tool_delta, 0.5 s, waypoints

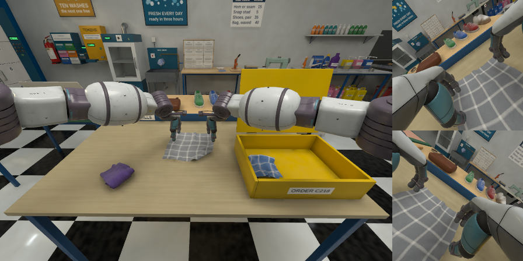R 88 449 690, 0 100 1, -7 -1 100, 54, tips 21 21 153, 34 95 155, 9 95 155. L -117 449 696, 0 100 0, -9 0 -100, 54, tips 21 -21 153, 33 -95 154, 9 -95 154. Base. Head 0 32. Camera 519, 0 52 85, 100 0 0

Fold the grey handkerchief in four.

R523486547500500505499t500500500i499500500m500500500 L492508548500501508499t501501500i500500500m500500500 B500500500 E500500
